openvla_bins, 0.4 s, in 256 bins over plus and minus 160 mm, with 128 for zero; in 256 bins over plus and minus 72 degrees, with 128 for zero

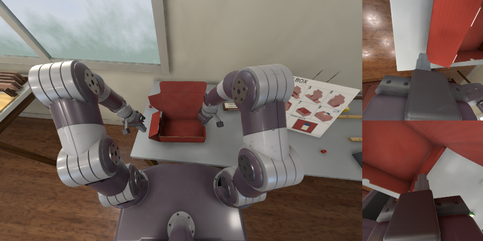R 134 15 731, 0 48 88, 75 -58 31, 0. L -208 50 708, 28 54 79, 95 -6 -30, 0. Base. Head 0 57. Camera 714, 0 -55 -84

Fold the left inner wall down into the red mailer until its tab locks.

128 128 128 128 128 128 0 127 146 153 126 137 113 1 128 128 128 128 128
